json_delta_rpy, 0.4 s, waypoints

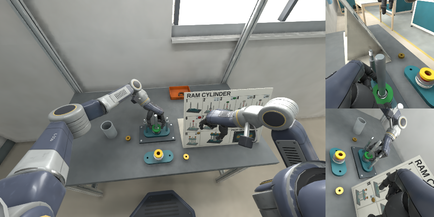R 347 -222 192, 0 0 -100, 71 71 0, 37, tips 15 11 124, 15 83 126, 6 43 74, -10 40 66, -21 39 60. L 467 -4 72, -54 4 -84, 7 100 0, 28, tips 16 -16 125, 15 -75 125, 6 -44 68, -10 -42 60, -22 -40 55. Base. Head -5 50. Camera 110 -8 648, 64 -5 -77, -9 -100 0

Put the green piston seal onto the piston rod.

{"right": {"position": {"x": 0.0, "y": -0.1, "z": -0.1}, "rotation": {"roll": 0.0, "pitch": 0.1, "yaw": 0.0}, "thumb": {"thumb_x": 0.0, "thumb_y": 0.1, "thumb_z": 0.0}, "middle": {"middle_x": 0.0, "middle_y": 0.1, "middle_z": 0.2}, "ring": {"ring_x": 0.0, "ring_y": 0.1, "ring_z": 0.1}, "little": {"little_x": 0.3, "little_y": 0.3, "little_z": 0.4}}, "left": {"position": {"x": 0.2, "y": -1.2, "z": -10.8}, "grip": 0.14, "thumb": {"thumb_x": -0.4, "thumb_y": -5.5, "thumb_z": -0.2}, "index": {"index_x": 0.6, "index_y": 5.7, "index_z": -0.8}, "middle": {"middle_x": 0.0, "middle_y": 0.0, "middle_z": -0.1}, "ring": {"ring_x": -0.1, "ring_y": 0.7, "ring_z": 0.4}, "little": {"little_x": 0.3, "little_y": 0.0, "little_z": 0.1}}, "base": {"forward": 0.1, "left": -0.2, "turn_left": 0.0}}
